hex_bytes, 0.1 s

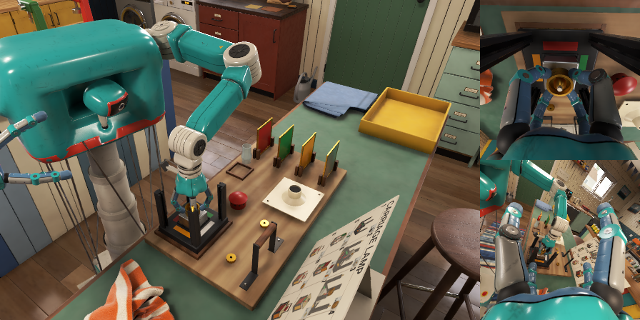R -339 355 499, 71 7 70, 66 26 -70, 126, tips 0 -73 123, 72 0 123, 0 72 123, -72 0 123. L -117 662 662, -1 100 0, -20 -1 98, 36, tips 0 26 123, 26 0 123, 0 -24 123, -24 0 123. Camera 1628, 1 60 80, 100 -2 0

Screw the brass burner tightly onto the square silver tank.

8008008008008008000008008008008008008008008008008008008008048037D9800800800ACE8008138028148008038007E88027EA800803
